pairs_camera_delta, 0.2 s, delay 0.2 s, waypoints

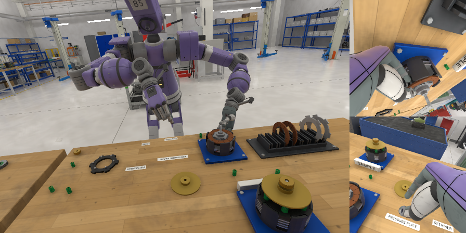R -15 9 642, 45 80 39, 7 41 -91, 9, tips 15 29 124, 15 64 126, 6 44 74, -10 40 66. L 210 50 735, -55 26 -79, 2 -95 -33, 6, tips 15 -33 125, 15 -64 125, 6 -43 72, -10 -40 65. Base. Camera 440, -9 -91 -41

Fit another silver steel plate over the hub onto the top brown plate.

R: position x=+0 y=-1 z=+0 rotation rx=+0.1 ry=-0.4 rz=+0.6 grip=-1 thumb thumb_x=+0 thumb_y=+0 thumb_z=+0 index index_x=+0 index_y=+1 index_z=+0 middle middle_x=+0 middle_y=+0 middle_z=+0 ring ring_x=+0 ring_y=+0 ring_z=+1 | L: position x=+17 y=-37 z=+5 rotation rx=-0.2 ry=+0.0 rz=+0.1 grip=+1 thumb thumb_x=+0 thumb_y=+0 thumb_z=+0 index index_x=+0 index_y=+2 index_z=+0 middle middle_x=+1 middle_y=+0 middle_z=+2 ring ring_x=+0 ring_y=+0 ring_z=+0 | base forward=+0 left=+0 turn_left=+0.0
